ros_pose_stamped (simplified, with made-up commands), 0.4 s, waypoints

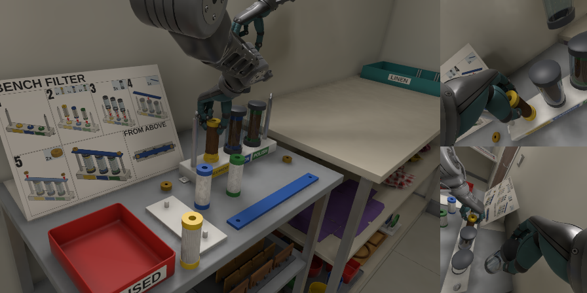R 350 -171 315, 0 -1 -100, 50 86 0, 50, tips 15 11 124, 24 75 126, 6 76 126, -10 43 56. L 258 28 135, 0 -1 -100, -100 1 0, 28, tips 15 -27 123, 24 -70 125, 5 -70 124, -10 -40 64. Base. Camera -324 630 487, 61 -66 -44, -70 -71 9
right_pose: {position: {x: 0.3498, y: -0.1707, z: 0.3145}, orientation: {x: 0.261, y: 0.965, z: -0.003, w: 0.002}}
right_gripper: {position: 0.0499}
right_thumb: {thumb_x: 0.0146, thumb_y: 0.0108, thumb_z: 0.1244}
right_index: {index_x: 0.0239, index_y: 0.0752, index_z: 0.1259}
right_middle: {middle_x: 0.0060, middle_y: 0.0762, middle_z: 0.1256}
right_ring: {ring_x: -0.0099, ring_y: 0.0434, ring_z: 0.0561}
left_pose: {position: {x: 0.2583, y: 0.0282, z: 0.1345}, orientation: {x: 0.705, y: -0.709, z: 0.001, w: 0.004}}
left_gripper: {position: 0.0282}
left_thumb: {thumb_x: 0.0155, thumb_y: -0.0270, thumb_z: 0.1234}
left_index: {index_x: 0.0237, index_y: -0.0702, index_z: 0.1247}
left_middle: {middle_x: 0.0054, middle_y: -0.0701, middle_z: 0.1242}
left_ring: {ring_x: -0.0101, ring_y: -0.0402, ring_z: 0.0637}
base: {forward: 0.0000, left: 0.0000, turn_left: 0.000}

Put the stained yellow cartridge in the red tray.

right_pose: {position: {x: 0.3500, y: -0.1707, z: 0.3149}, orientation: {x: 0.261, y: 0.965, z: -0.003, w: 0.002}}
right_gripper: {position: 0.0353}
right_thumb: {thumb_x: 0.0156, thumb_y: 0.0258, thumb_z: 0.1234}
right_index: {index_x: 0.0229, index_y: 0.0681, index_z: 0.1248}
right_middle: {middle_x: 0.0071, middle_y: 0.0682, middle_z: 0.1236}
right_ring: {ring_x: -0.0099, ring_y: 0.0427, ring_z: 0.0564}
left_pose: {position: {x: 0.2594, y: 0.0284, z: 0.1409}, orientation: {x: 0.705, y: -0.709, z: 0.001, w: 0.004}}
left_gripper: {position: 0.0132}
left_thumb: {thumb_x: 0.0185, thumb_y: -0.0590, thumb_z: 0.1107}
left_index: {index_x: 0.0217, index_y: -0.0530, index_z: 0.1200}
left_middle: {middle_x: 0.0057, middle_y: -0.0537, middle_z: 0.1185}
left_ring: {ring_x: -0.0101, ring_y: -0.0402, ring_z: 0.0587}
